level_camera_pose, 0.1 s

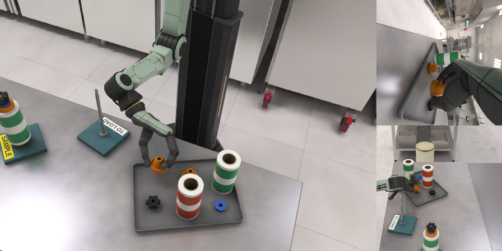R -37 844 616, 1 72 -69, 100 -7 -6, 39, tips 20 28 148, 27 92 151, 5 81 148, -16 81 145. Camera 917, 5 73 68, 100 -7 0
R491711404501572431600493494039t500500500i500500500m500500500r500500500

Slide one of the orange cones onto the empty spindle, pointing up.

R491710404501572430600493494024t503519496i499479496m501500500
